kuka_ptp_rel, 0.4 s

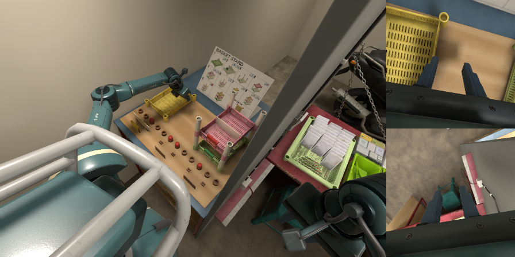R joints 132 41 -93 104 -52 106 -113, 359 -162 471, 0 0 -100, 0 100 0, 32. L joints 68 66 -72 68 -101 60 12, 569 534 155, 42 6 -91, 17 -98 2, 44. Torso joints 468. Base. Camera 140 -69 897, 37 44 -82, 81 -59 5

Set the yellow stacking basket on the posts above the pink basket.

R: PTP_REL {A1 0.02, A2 0.04, A3 0.01, A4 0.05, A5 0.02, A6 0.00, A7 0.02}
L: PTP_REL {A1 -3.49, A2 -7.70, A3 1.19, A4 -18.76, A5 5.22, A6 -5.60, A7 -13.62}
